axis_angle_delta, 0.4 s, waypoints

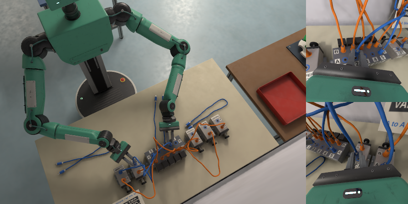R 789 -50 88, 74 38 -55, 46 -89 1, 13. L 791 185 86, 82 -34 -45, -38 -93 1, 13. Base. Camera 1057 -62 1389, -37 19 -91, 47 88 -1

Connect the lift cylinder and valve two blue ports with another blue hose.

right position: 0.0 0.0 -2.0; gripper: 0.0
left position: 0.0 0.0 -2.0; rotation: -0.53 0.56 0.64 0.1; gripper: 0.0
base: 0.0 0.0 0.0
